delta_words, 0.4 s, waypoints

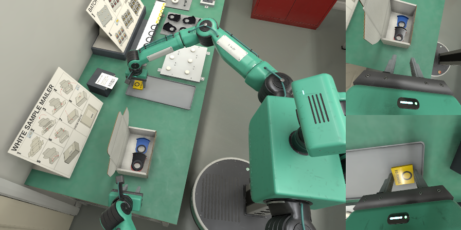R -167 1127 785, 0 100 -1, -98 0 19, 55. L -135 964 182, 9 83 55, 99 -1 -14, 39. Base. Camera 1143, 2 88 47, 100 -2 0

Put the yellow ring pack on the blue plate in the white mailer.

R up 41 near 2 tipaway 0 close 2 L right 0 B500500500
